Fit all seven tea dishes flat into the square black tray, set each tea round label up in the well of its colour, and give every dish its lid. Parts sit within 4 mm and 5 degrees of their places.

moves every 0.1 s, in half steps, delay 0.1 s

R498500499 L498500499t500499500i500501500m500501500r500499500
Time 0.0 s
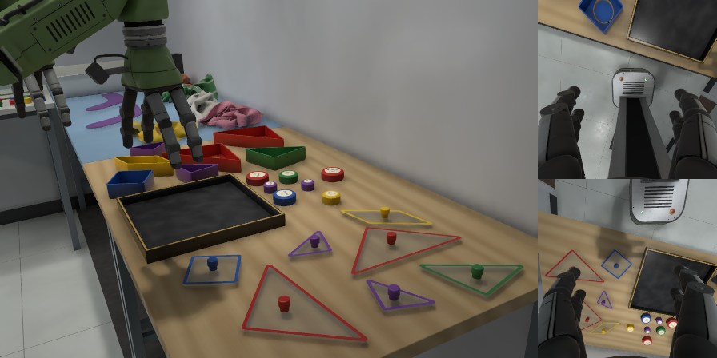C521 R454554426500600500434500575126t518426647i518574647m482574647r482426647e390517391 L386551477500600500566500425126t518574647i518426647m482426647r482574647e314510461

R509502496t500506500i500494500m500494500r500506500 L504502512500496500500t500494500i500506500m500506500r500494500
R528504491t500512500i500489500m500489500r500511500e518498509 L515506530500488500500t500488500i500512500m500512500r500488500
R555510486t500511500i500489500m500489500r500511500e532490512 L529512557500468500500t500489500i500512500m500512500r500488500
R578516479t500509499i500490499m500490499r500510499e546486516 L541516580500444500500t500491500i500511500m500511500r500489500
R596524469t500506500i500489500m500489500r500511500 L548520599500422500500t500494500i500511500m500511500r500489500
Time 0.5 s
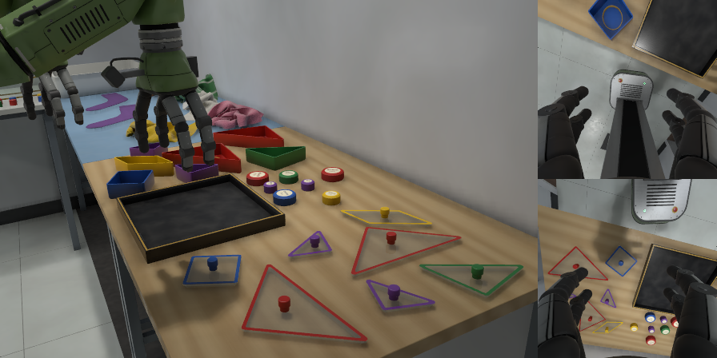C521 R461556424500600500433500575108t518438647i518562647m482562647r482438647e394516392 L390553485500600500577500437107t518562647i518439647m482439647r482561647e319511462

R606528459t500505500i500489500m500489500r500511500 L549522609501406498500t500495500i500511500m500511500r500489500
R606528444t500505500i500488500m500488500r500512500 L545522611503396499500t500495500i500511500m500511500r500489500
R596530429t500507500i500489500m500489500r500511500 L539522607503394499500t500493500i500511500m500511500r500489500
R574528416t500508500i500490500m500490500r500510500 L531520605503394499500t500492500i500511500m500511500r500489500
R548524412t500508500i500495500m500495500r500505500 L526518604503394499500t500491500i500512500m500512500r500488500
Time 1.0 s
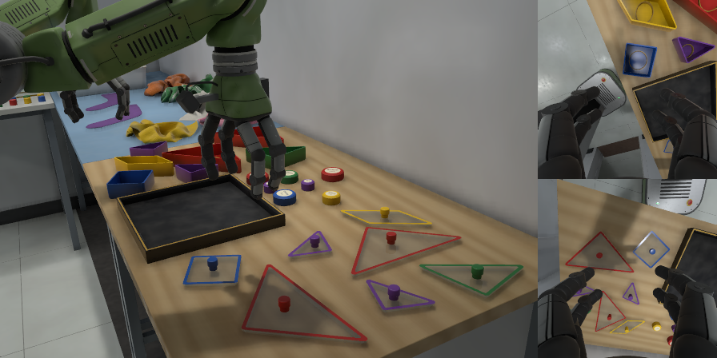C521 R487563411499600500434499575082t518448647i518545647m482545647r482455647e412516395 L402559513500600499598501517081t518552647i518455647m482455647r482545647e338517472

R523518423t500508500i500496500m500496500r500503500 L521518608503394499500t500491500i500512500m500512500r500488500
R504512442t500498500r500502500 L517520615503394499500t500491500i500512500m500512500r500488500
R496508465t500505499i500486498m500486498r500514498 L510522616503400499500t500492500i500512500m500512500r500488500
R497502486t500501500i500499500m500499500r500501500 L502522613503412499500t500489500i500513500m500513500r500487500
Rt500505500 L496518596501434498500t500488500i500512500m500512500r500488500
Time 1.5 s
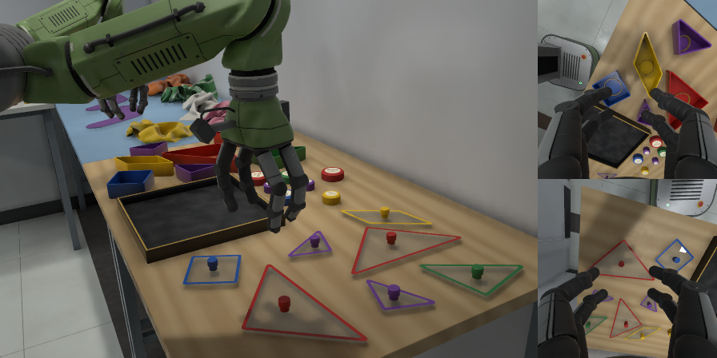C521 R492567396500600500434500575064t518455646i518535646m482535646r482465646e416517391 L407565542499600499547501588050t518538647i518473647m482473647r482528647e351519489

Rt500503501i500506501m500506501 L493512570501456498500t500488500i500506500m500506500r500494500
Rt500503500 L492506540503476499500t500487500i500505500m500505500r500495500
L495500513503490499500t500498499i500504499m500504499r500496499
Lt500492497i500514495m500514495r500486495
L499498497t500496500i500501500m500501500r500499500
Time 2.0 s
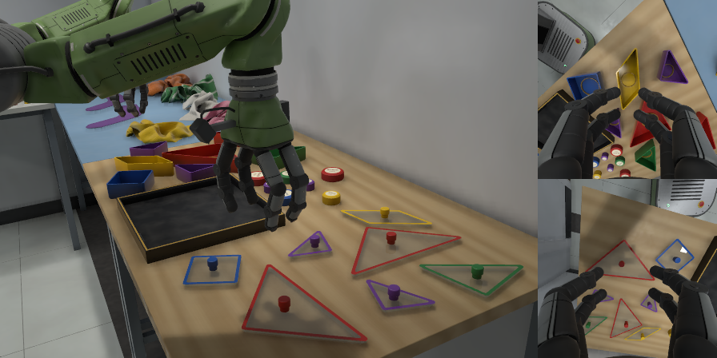C521 R492567396500600500434500575064t518460647i518540647m482540647r482460647e416517391 L406567555500600499520501598024t518523647i518483646m482483646r482517646e355517499

Lt500497501i500497501m500497501
Lt500498501r500506502
hold
hold
hold
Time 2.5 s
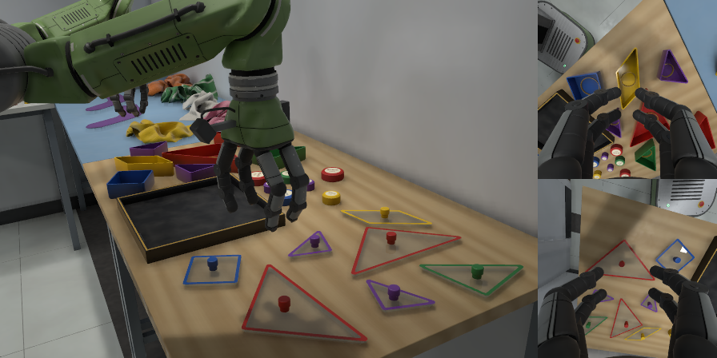C521 R492567396500600500434500575064t518460647i518540647m482540647r482460647e416517391 L407567555500600500520500598018t518517646i518483647m482483647r482517647e355517499

L497500498
R497510498e502510501 L497510498e500512500
R496526500e502526501 L498528499e502528501
R497540501e502540501 L498540499e502540501
R500542500e503542502 L499542502e502542501
R500534500e503538499 L497534501e502538501
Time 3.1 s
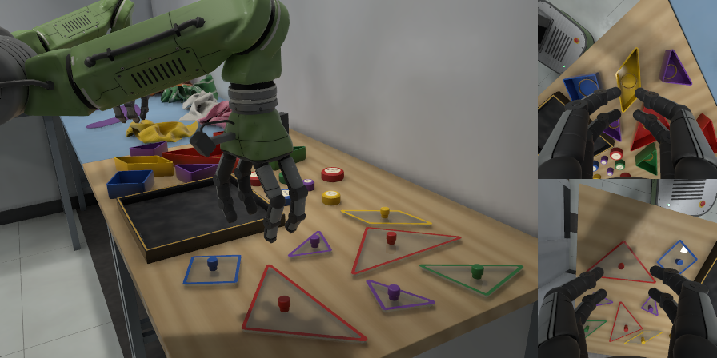C521 R492572396500600500434500575064t518460647i518540647m482540647r482460647e416522391 L406572554500600500520500598018t518517646i518483647m482483647r482517647e354522498

R498518499 L498518499
hold
hold
hold
hold
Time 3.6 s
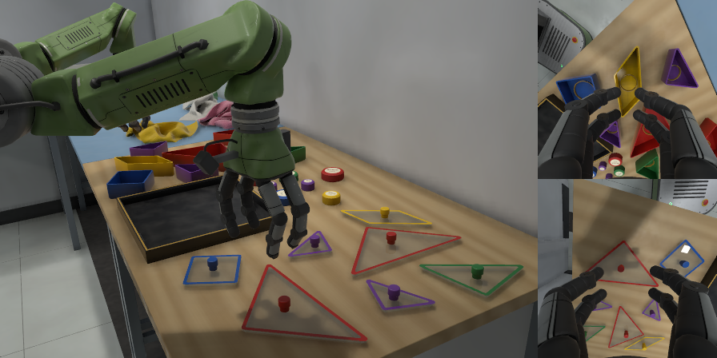C521 R492577396500600500434500575064t518460647i518540647m482540647r482460647e416527391 L406577554500600500520500598018t518517646i518483647m482483647r482517647e355527498

hold
B504502498
B511507493
R497498501 B521512487
B530517481
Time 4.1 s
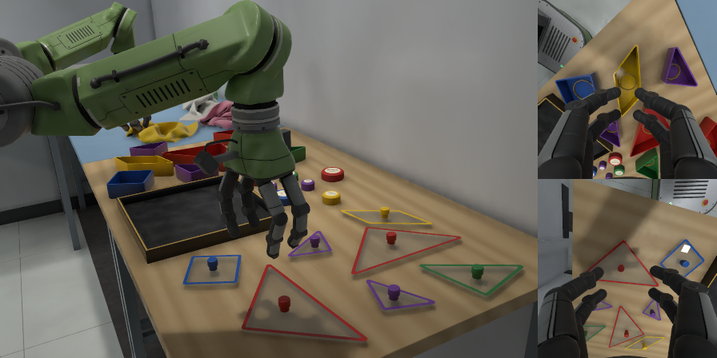C521 R492577396500600500434500575064t518460647i518540647m482540647r482460647e416527392 L408577555500600500521500598018t518517646i518483647m482483647r482517647e356527500

B538522477
B545526473
B550529470
B554530467
B555531466
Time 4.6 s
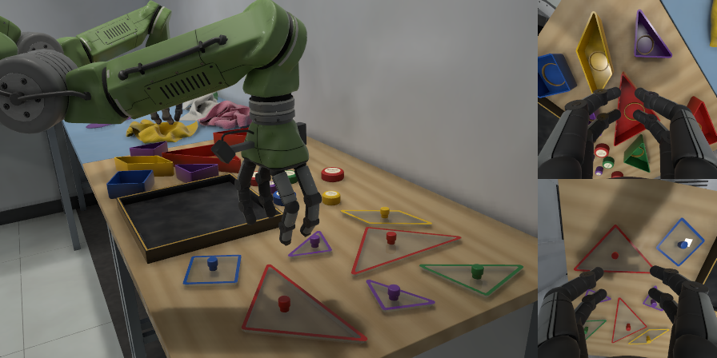C521 R498577406500600500441500581064t518460647i518540647m482540647r482460647e422527408 L428577571500600500529500596018t518517646i518483647m482483647r482517647e371527521

B554530466
B552529468
B548527470
B543525474
B536521478
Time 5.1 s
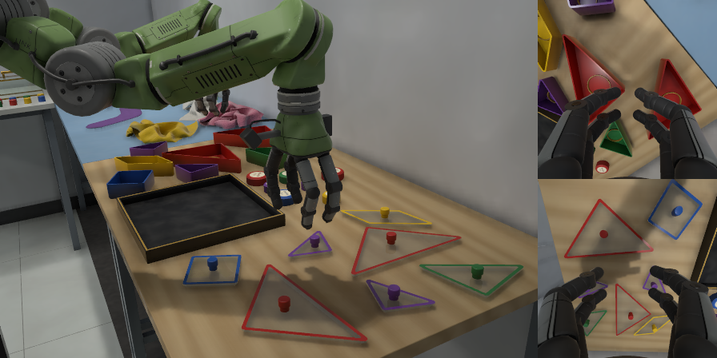C521 R507577417500600500451500587064t518460647i518540647m482540647r482460647e432527427 L457578589500600500540501592018t518517646i518483647m482483647r482517647e395527545

B527516483
B518510488
B508505494
hold
hold
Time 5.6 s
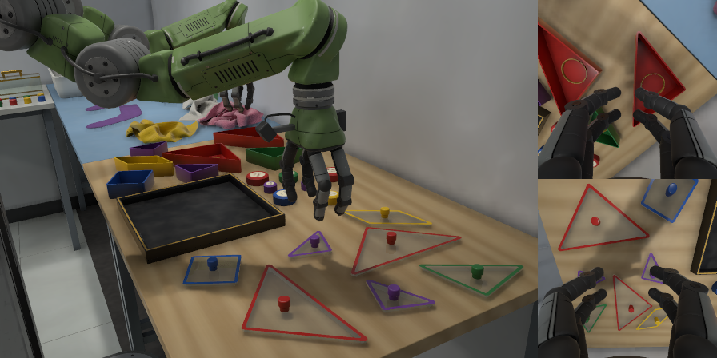C521 R512577421500600500456500590064t518460647i518540647m482540647r482460647e437527436 L472578597500600499545501589018t518517646i518483647m482483647r482517647e406527556

hold
L499500502
hold
hold
hold
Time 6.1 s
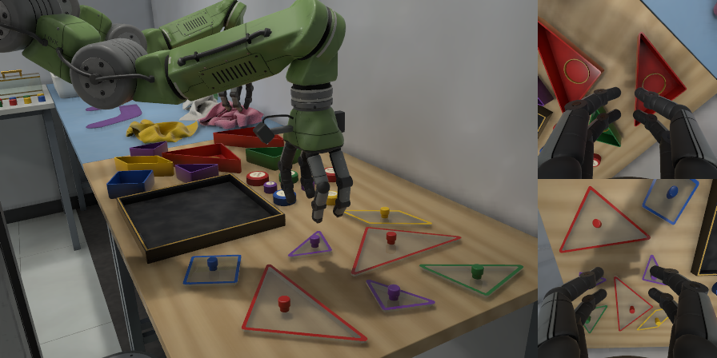C521 R512577420500600500456500590064t518460647i518540647m482540647r482460647e437527436 L471577596500600500545500589018t518517646i518483647m482483647r482517647e406527556

hold
hold
E505501
E521504
E539508
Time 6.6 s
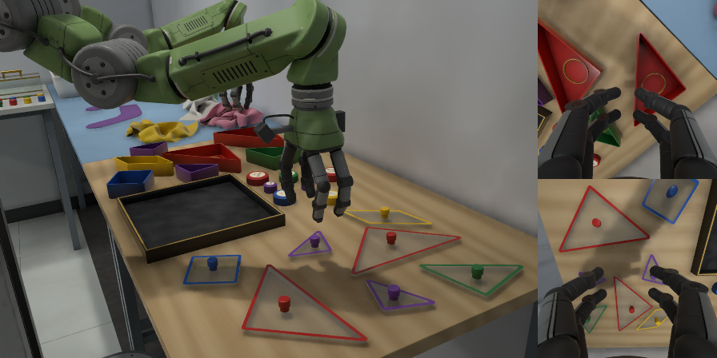C521 R512577421500600500456500590064t518460647i518540647m482540647r482460647e437527436 L471577596500600500545500589018t518517646i518483647m482483647r482517647e406527556

E546510
E535507
hold
hold
hold
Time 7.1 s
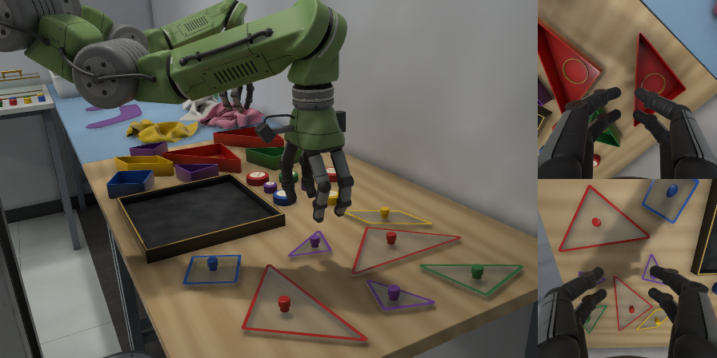C521 R512577421500600500456500590064t518460647i518540647m482540647r482460647e437527436 L471577596500600500545500589018t518517646i518483647m482483647r482517647e406527556

hold
hold
hold
L504518504
L513538511
L518564518500498500500
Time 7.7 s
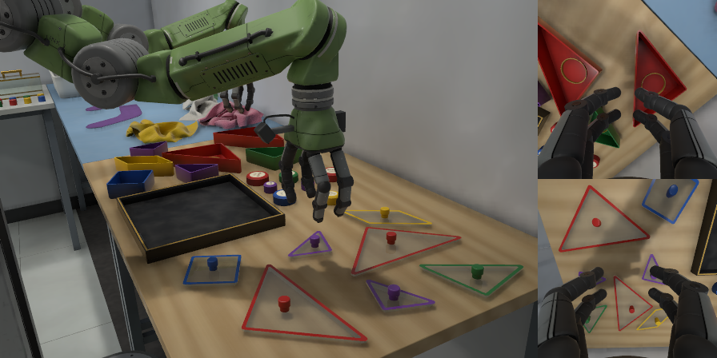C521 R512577421500600500456500590064t518460647i518540647m482540647r482460647e437527436 L472580597500600500545501589018t518517646i518483647m482483647r482517647e407527556

L520578519
L512580512
L504570504
L499552502
L498534499
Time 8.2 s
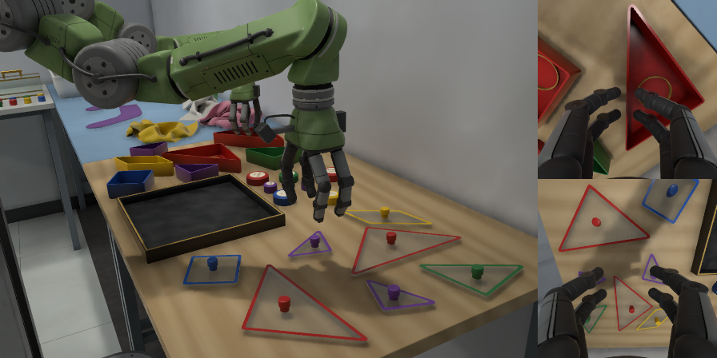C521 R512577421500600500456500590064t518460647i518540647m482540647r482460647e437527436 L476598600499600499544501590018t518517646i518483647m482483647r482517647e411526559

L496518498
hold
L497500501
hold
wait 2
L496496498
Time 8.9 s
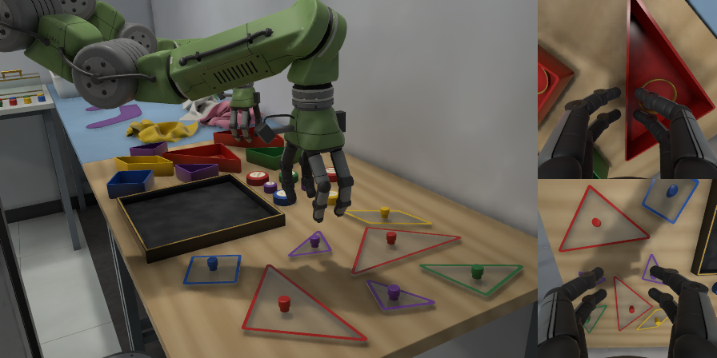C521 R512577421500600500456500590064t518460647i518540647m482540647r482460647e437527436 L476602600500600500544500590018t518517646i518483647m482483647r482517647e411527559

L496496500
hold
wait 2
L498500499t500495500i500505500m500505500r500495500
L496502498
L496502498t500495500i500505500m500505500r500495500
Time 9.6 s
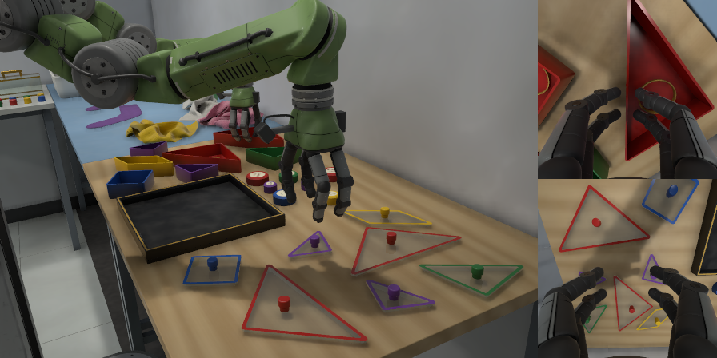C521 R512577421500600500456500590064t518460647i518540647m482540647r482460647e437527436 L476602600500600500544500590016t518516646i518484647m482484647r482516647e411527559

Lt500495500i500505500m500505500r500495500
Lt500495500i500505500m500505500r500495500
Lt500495500i500505500m500505500r500495500
Lt500495500i500505500m500505500r500495500
Lt500496498i500507497m500507497r500493497
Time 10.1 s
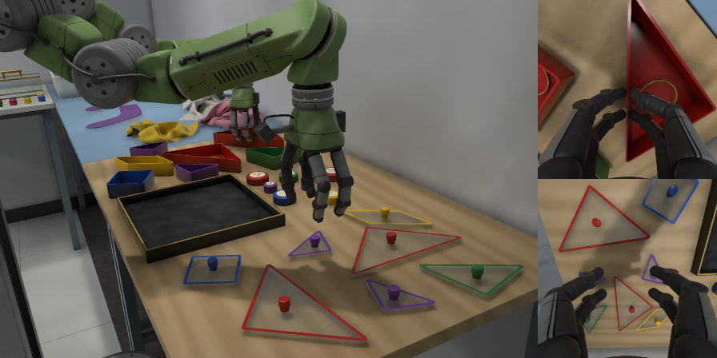C521 R512577421500600500456500590064t518460647i518540647m482540647r482460647e437527436 L475602600500600500545500590001t518508647i518491647m482491647r482508647e411527559

Lt500487493i500521489m500520489r500480489
L497496501t500479487i500532479m500532479r500469479
L497478501t500477485i500534476m500534477r500467477
L496454498501502498500i500533477m500533478
L492432485501514498500t500478486
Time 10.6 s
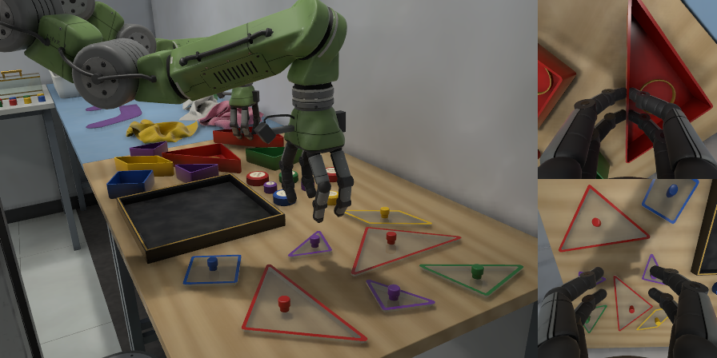C521 R512577421500600500456500590064t518460647i518540647m482540647r482460647e437527436 L475599600500600499545501589000t518506646i518494646m482494646r482506646e411527559

L484422465500530500500i500532478m500532478
L470442430502550501500
L457468396502568501500
L449490377499582502500
L447496376499588502500
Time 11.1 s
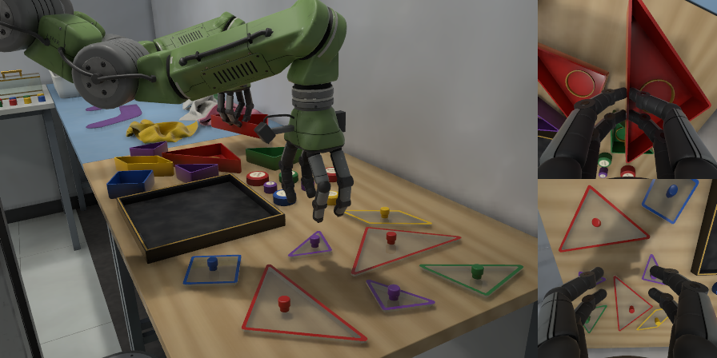C521 R512577421500600500456500590064t518460647i518540647m482540647r482460647e437527436 L469586584501600501576499565000t518506645i518494646m482494645r482506646e402532550

L448500379499592502500
L449500381499594502500
L450500384497596501500
L449500386497594501500
L450500384500594500500
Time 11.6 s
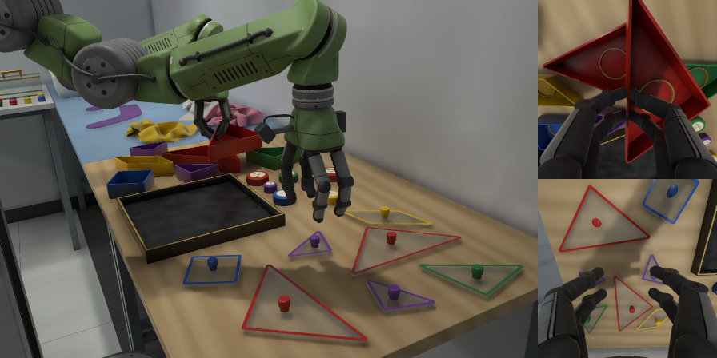C521 R512577421500600500456500590064t518460647i518540647m482540647r482460647e437527436 L456586553500600500599500489000t518506645i518494646m482494645r482506646e384537535

L450500380500592500500
L449500377497588501500
L447502378497584501500
L450506388497572501500
L458512404497556501500
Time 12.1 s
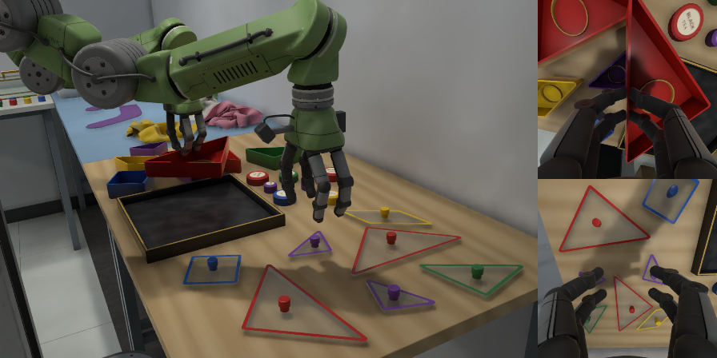C521 R512577421500600500456500590064t518460647i518540647m482540647r482460647e437527436 L444587522500600501564501423000t518506645i518494646m482494645r482506646e369537530

L471524437497534501500
L485530468497516501500
L495522488498506499500
hold
R497498501 L496500500
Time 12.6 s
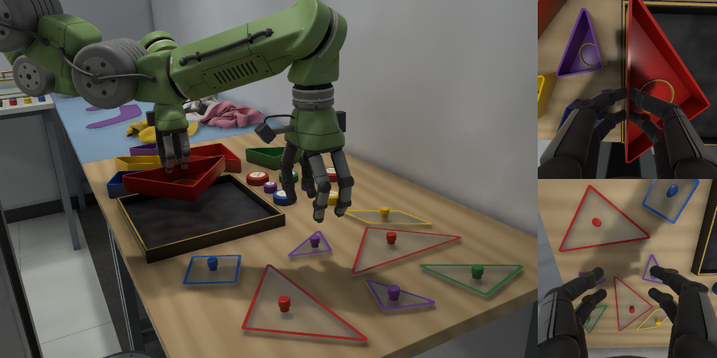C521 R512577421500600500456500590064t518460647i518540647m482540647r482460647e437527436 L439592511500600501545501411000t518506645i518494645m482494645r482506646e365538530

hold
hold
hold
hold
hold
L498518504489502495500
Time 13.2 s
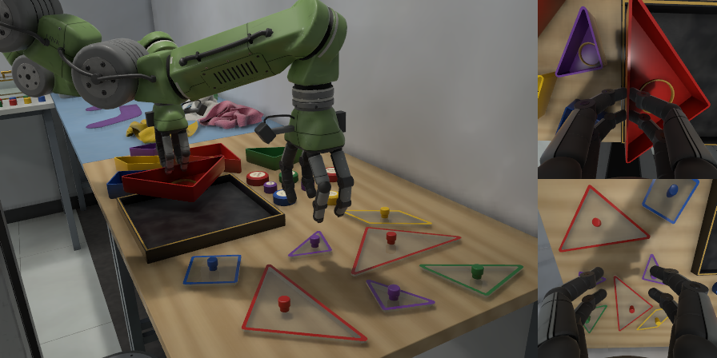C521 R512577421500600500456500590064t518460647i518540647m482540647r482460647e437527436 L439592511500600500545500411000t518506645i518494645m482494645r482506646e365538530

L497536505482502491500
L496540504486500493500
L497528501
L497514501
hold
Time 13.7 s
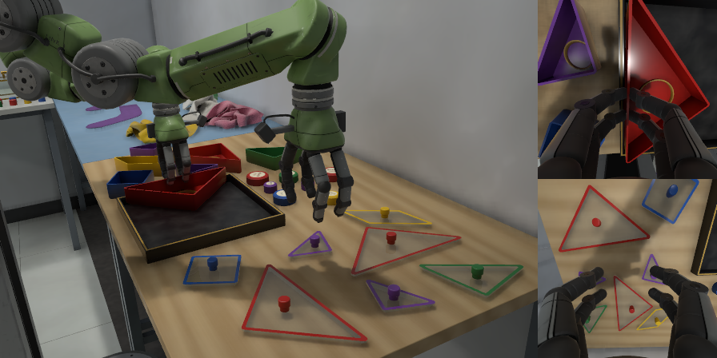C521 R512577421500600500456500590064t518460647i518540647m482540647r482460647e437527436 L439600511504600492545491411000t518506645i518494645m482494645r482506646e361540531

L498498499
hold
L497500501t500483490i500525485m500525485r500474484
Lt500494497i500509496m500509496r500490496
L497502501t500501500i500499500m500499500r500501500
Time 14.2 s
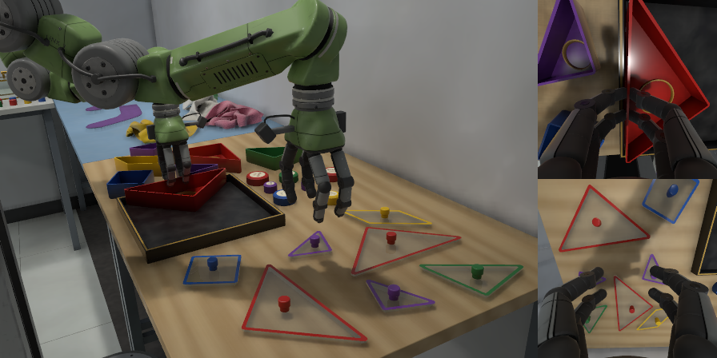C521 R512577421500600500456500590064t518460647i518540647m482540647r482460647e437527436 L439600511504600492545491411000t518507646i518494646m482494646r482507646e361540531

Lt500501500i500499500m500499500r500501500
Lt500501500i500499500m500499500r500501500
Lt500502500i500498500m500498500r500501500
Lt500505500i500494500m500494500r500506500
Lt500508500i500492500m500492500r500509500
L497496501t500506500r500507500
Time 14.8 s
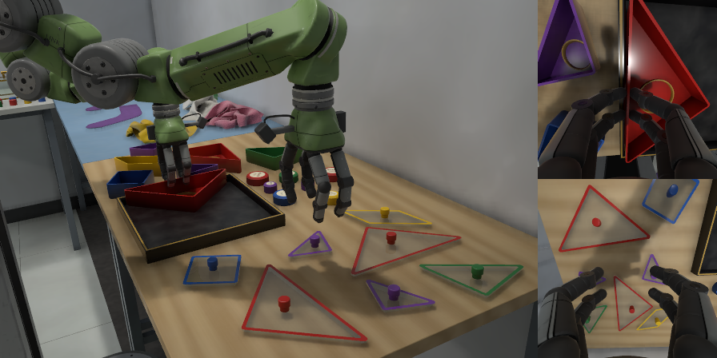C521 R512577421500600500456500590064t518460647i518540647m482540647r482460647e437527436 L439600511504600492545491411005t518511646i518490646m482490646r482510647e361541531

L497486501
L497470501r500501500
L491452500502506501500
L477442502504514500500
L435452501506530501500
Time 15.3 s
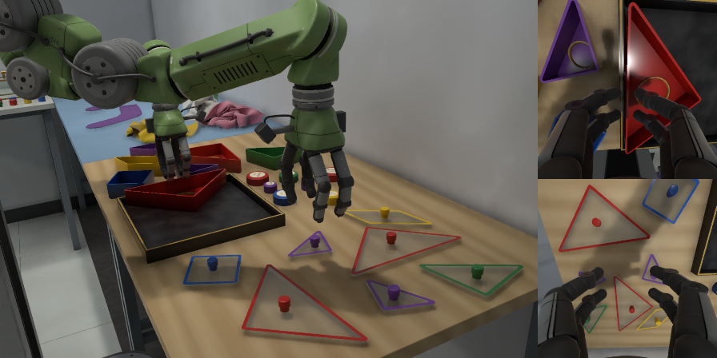C521 R512577421500600500456500590064t518460647i518540647m482540647r482460647e437527436 L438595511504600492543491410017t518517646i518483646m482483646r482517647e360539531

L392472502508544502500
L367496503510554503500
L371516503509554504500
L409544504507540504500
L456562503503522504500
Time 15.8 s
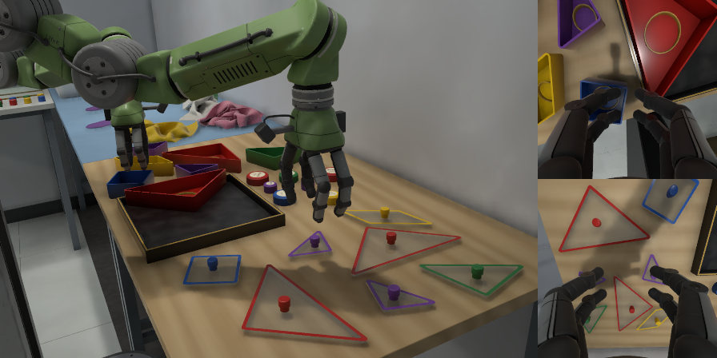C521 R512577421500600500456500590064t518460647i518540647m482540647r482460647e437527436 L414589512501600499507498400017t518517646i518483646m482483646r482517647e341533539

L487560500
L496542498499502502500
L498522499
L497508501
hold
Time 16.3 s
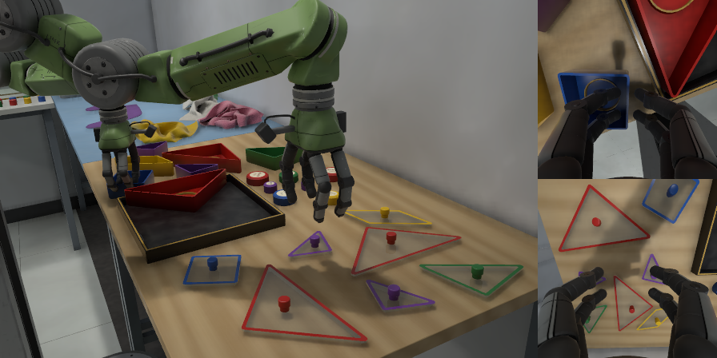C521 R512577421500600500456500590064t518460647i518540647m482540647r482460647e437527436 L408602512499600500497500400017t518517646i518483646m482483646r482517647e337534542

hold
L498500499501500498500t500498500i500502500m500502500r500497500
L500502500t500496500i500504500m500504500r500495500
L500502500
Lt500496500i500504500m500504500r500495500
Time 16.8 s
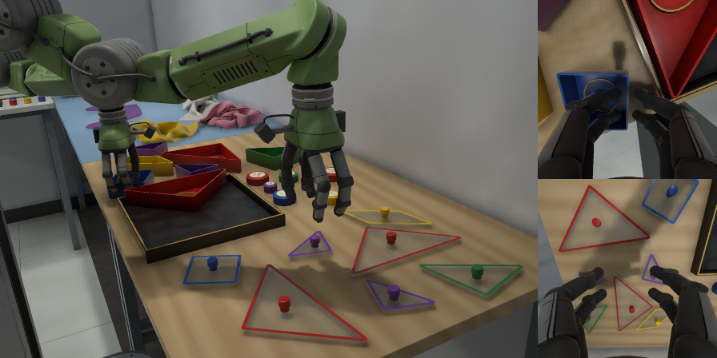C521 R512577421500600500456500590064t518460647i518540647m482540647r482460647e437527436 L408602512500600500497500400014t518515646i518485646m482485646r482515647e337534542

Lt500496500i500504500m500504500r500495500
Li500504500m500504500r500495500
Lt500496501i500504501m500504501r500495500
Lt500496501i500504501m500504501r500495500
Lt500496500i500505500m500505500r500498500
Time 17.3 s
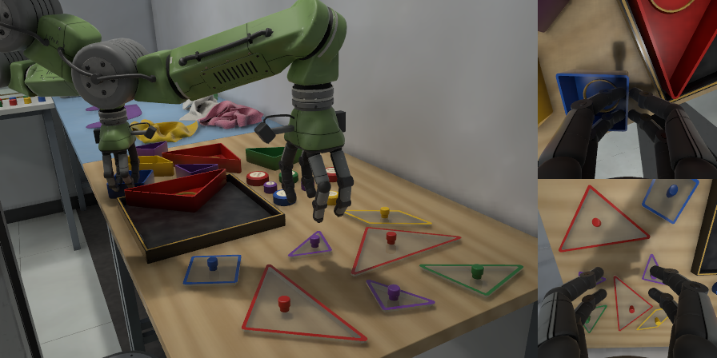C521 R512577421500600500456500590064t518460647i518540647m482540647r482460647e437527436 L408602512500600500497500400003t518509646i518490647m482490647r482508647e337534542

L497496501t500496497i500508496m500508496r500492496
L497480501t500486492i500521488m500521488r500479488
L500458500498496499500t500478486i500531479m500532479r500467478
L504432497498476499500t500476485i500533477m500534477r500465476
L508420493500454500500t500477486i500533478r500466477
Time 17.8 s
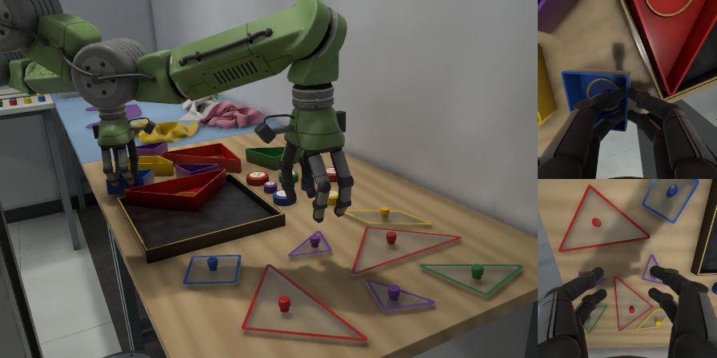C521 R512577421500600500456500590064t518460647i518540647m482540647r482460647e437527436 L408598512500600500498500400000t518506646i518493646m482493646r482506646e337533542

L530436479502430501500t500478487
L554462467502414501500
L566482461500408500500
L564492460500408500500
L559498462499408502500
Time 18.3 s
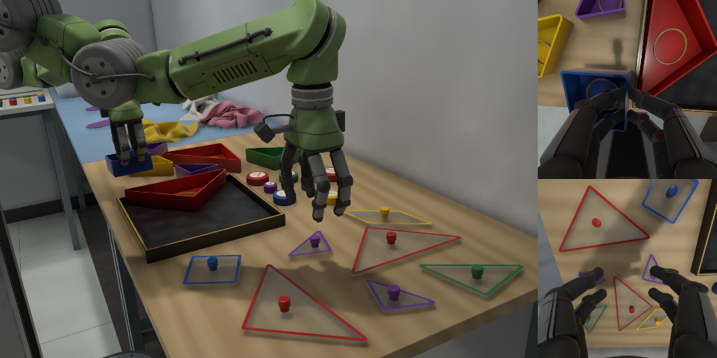C521 R512577421500600500456500590064t518460647i518540647m482540647r482460647e437527436 L418585506501600500557500417000t518506645i518493646m482493646r482505646e349535538

L555498465500408500500
L554498467500406500500
L554498467498406499500
L554498467498406499500
L554498467501408498500
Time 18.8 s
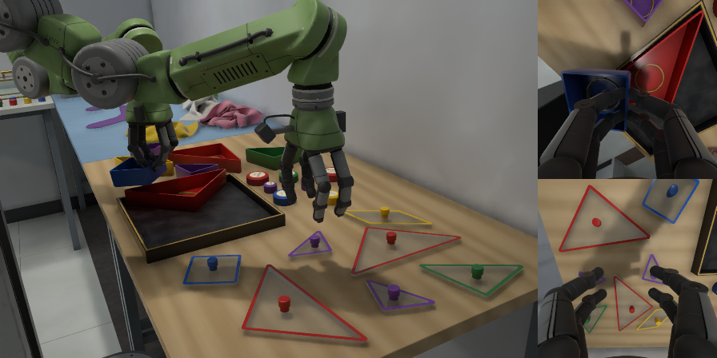C521 R512577421500600500456500590064t518460647i518540647m482540647r482460647e437527436 L433584497500600500599500487000t518506645i518493646m482493646r482505646e366540530

L557498466500408500500
L558498464498408499500
L561498463498406499500
L564498460498408499500
L565500458500416500500
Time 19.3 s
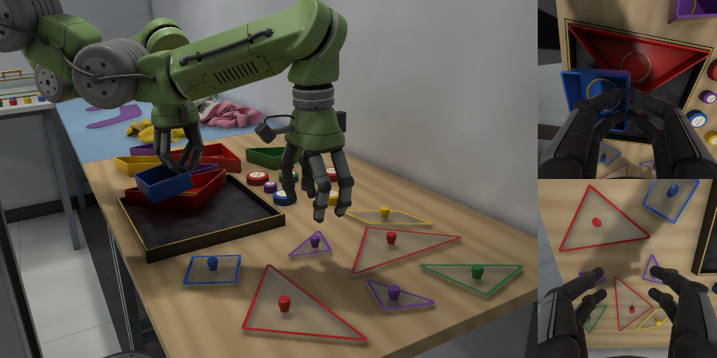C521 R512577421500600500456500590064t518460647i518540647m482540647r482460647e437527436 L449585487500600500577500564000t518506645i518493646m482493646r482505646e382541522

L561504461501426498500
L548510470499450497500
L535514479498474499500
L516510490498490499500
hold
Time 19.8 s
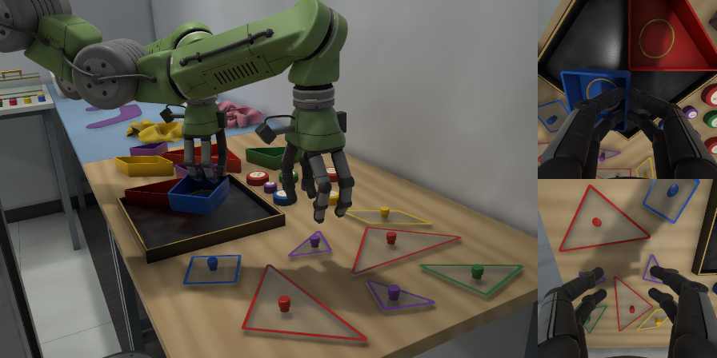C521 R512577421500600500456500590064t518460647i518540647m482540647r482460647e437527436 L464587478500600501532500595000t518506645i518493646m482493646r482505646e396538514

L496500503
hold
Lm500534477r500467478
hold
hold
L498516504490498502500
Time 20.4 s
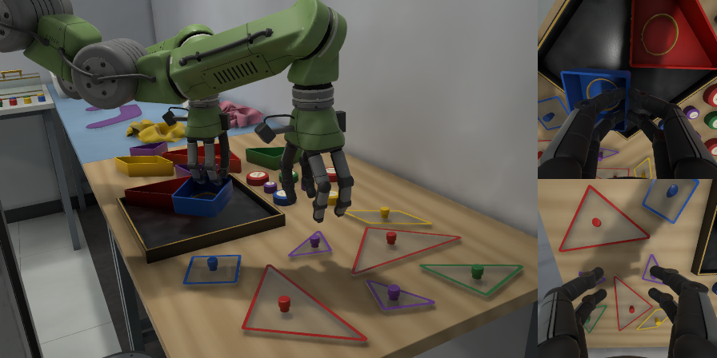C521 R512577421500600500456500590064t518460647i518540647m482540647r482460647e437527436 L464588478500600500531500595000t518506645i518493646m482493646r482505646e397538514

L499534506482498505500
L499546506482498505500
L498544504487498503500
L496536503
L497526501497500501500
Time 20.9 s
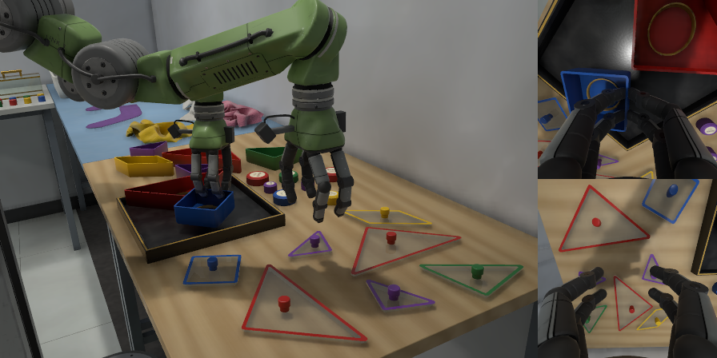C521 R512577421500600500456500590064t518460647i518540647m482540647r482460647e437527436 L465596479497599490530511595000t518506645i518493646m482493646r482505646e396539517

hold
hold
Lt500479488m500535476
hold
L497500501
hold
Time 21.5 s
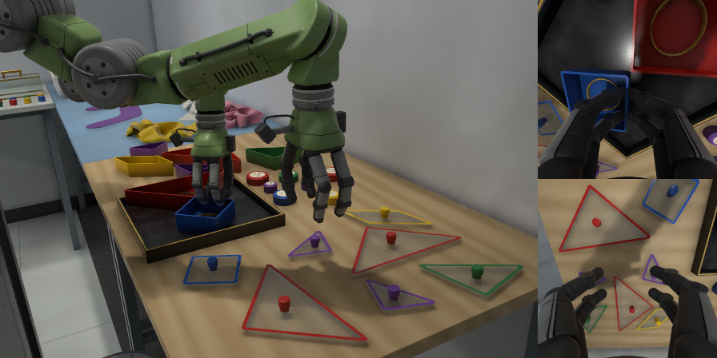C521 R512577421500600500456500590064t518460647i518540647m482540647r482460647e437527436 L465600479497599489529512595000t518506645i518493646m482493646r482505646e396540517

Lt500489495i500518491m500519490r500482491
L497500501t500499500i500501500m500501500r500499500
Lt500501500i500499500m500499500r500501500
Lt500501500i500499500m500499500r500501500
L497500501t500502499i500499499m500499499r500501499
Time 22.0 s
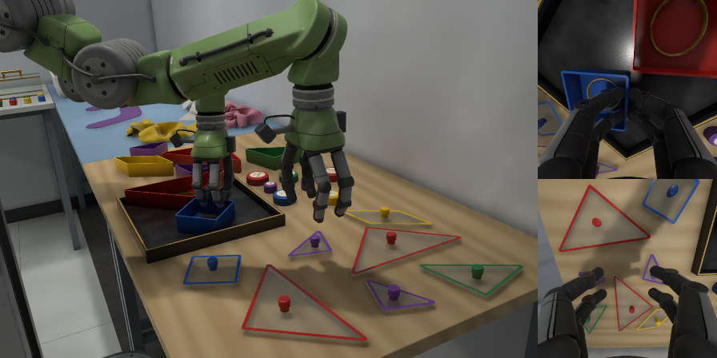C521 R512577421500600500456500590064t518460647i518540647m482540647r482460647e437527436 L465600479497599489529512595000t518507646i518491647m482491647r482507647e396540517

Lt500502499i500498499m500498499r500502499
Lt500508500i500492500m500493500r500510500
Lm500493500
L497492501t500505501m500495500
L497480501t500502501i500498500r500503500
L496462503
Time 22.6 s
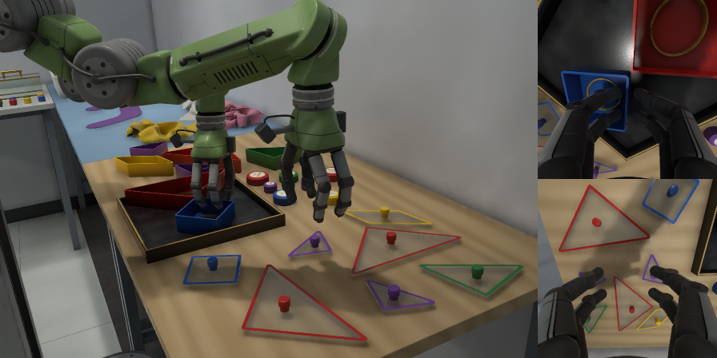C521 R512577421500600500456500590064t518460647i518540647m482540647r482460647e437527436 L465600479497599488529512595016t518516646i518484647m482484646r482516646e396540517

L496448507
L491446531503500499500
L481458571504502500500
L472476607504504500500
L468488625505504498500
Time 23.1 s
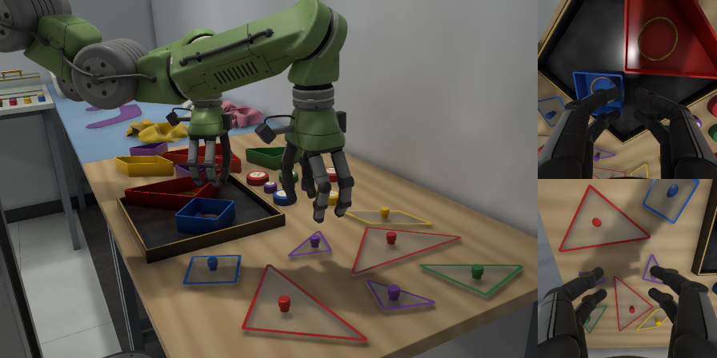C521 R512577420500600500456500590064t518460647i518540647m482540647r482460647e437527436 L463589485497599490530511595017t518517647i518483646m482483646r482517646e393540519

L468498629505504498500
L467500631507504499500
L468502629507506499500
L466502628507506499500
L467502631508504497500
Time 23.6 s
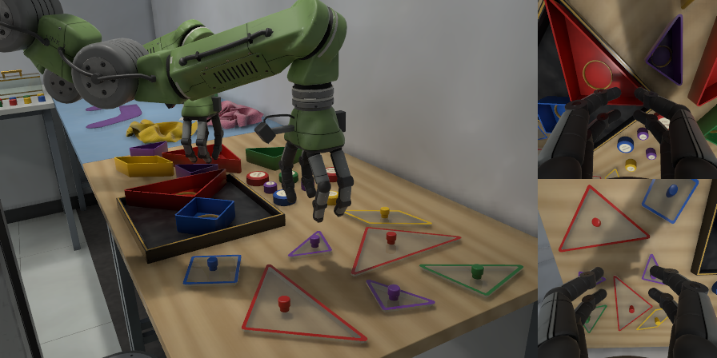C521 R512577421500600500456500590064t518460647i518540647m482540647r482460647e437527436 L455587518499600493534507594017t518517647i518483646m482483646r482517646e381542529

L466502633508504497500
L467508626507504499500
L469520621507504499500
L476538593
L487556549504502500500
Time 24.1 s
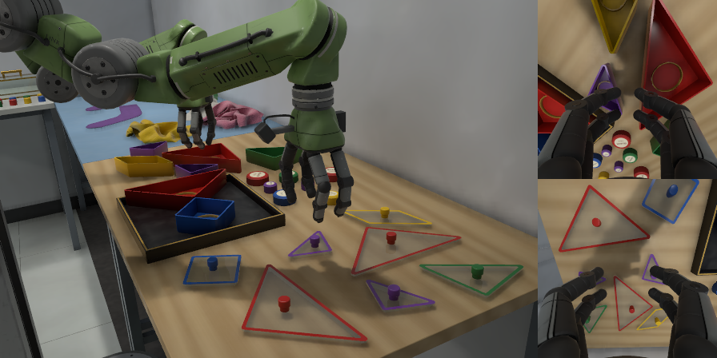C521 R512577421500600500456500590064t518460647i518540647m482540647r482460647e437527436 L448589550500600498537502593017t518517647i518483646m482483646r482517646e374543532

L495560515
L496548503
L497528501
hold
hold
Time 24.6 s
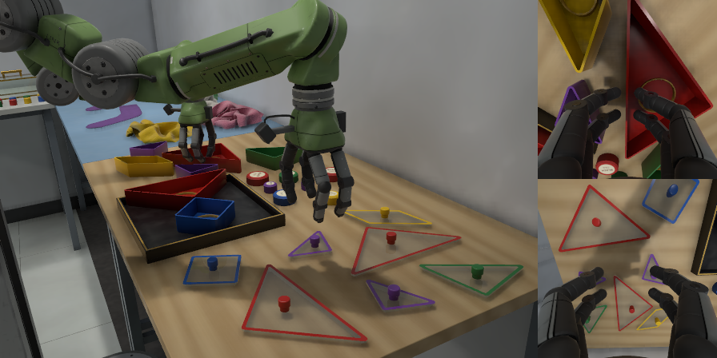C521 R512577421500600500456500590064t518460647i518540647m482540647r482460647e437527436 L446601556500600499538500592017t518517647i518483646m482483646r482517646e373544533

hold
L497502501t500495500i500505500m500504500r500496500
L498504499
Lt500495500i500505500m500504500r500496500
Lt500495500i500505500m500504500r500496500
